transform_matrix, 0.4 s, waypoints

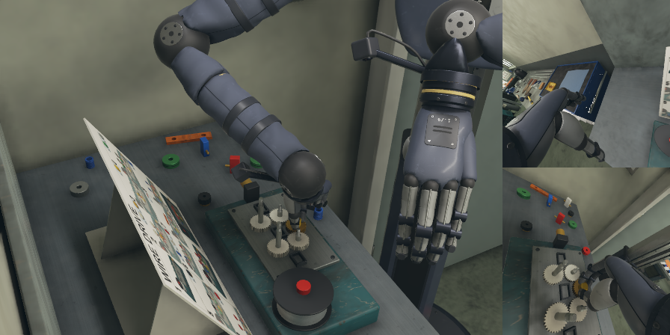R 246 -256 954, 0 0 -100, -100 -5 0, 6, tips 16 37 123, 26 57 125, 7 59 125, -10 43 56, -22 41 51. L 503 -77 1238, 0 0 -100, -100 0 0, 96, tips 15 12 123, 21 -106 124, 4 -106 125, -13 -107 122, -28 -104 102. Camera 1074 -126 1739, -76 -20 -62, -26 97 0
right matrix: 0.055 -0.998 -0.002 0.246 -0.998 -0.055 0.003 -0.256 -0.003 0.002 -1.000 0.954; gripper: 0.006; thumb: 0.016 0.037 0.123; index: 0.026 0.057 0.125; middle: 0.007 0.059 0.125; ring: -0.010 0.043 0.056; little: -0.022 0.041 0.051
left matrix: 0.000 -1.000 0.000 0.503 -1.000 0.000 0.000 -0.077 0.000 0.000 -1.000 1.238; gripper: 0.096; thumb: 0.015 0.012 0.123; index: 0.021 -0.106 0.124; middle: 0.004 -0.106 0.125; ring: -0.013 -0.107 0.122; little: -0.028 -0.104 0.102

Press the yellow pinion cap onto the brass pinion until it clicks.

right matrix: 0.053 -0.999 -0.002 0.243 -0.999 -0.053 -0.002 -0.258 0.002 0.002 -1.000 0.955; gripper: 0.000; thumb: 0.017 0.047 0.119; index: 0.024 0.053 0.123; middle: 0.006 0.054 0.122; ring: -0.010 0.043 0.057; little: -0.021 0.041 0.052
left matrix: 0.000 -1.000 0.000 0.503 -1.000 0.000 0.000 -0.078 0.000 0.000 -1.000 1.239
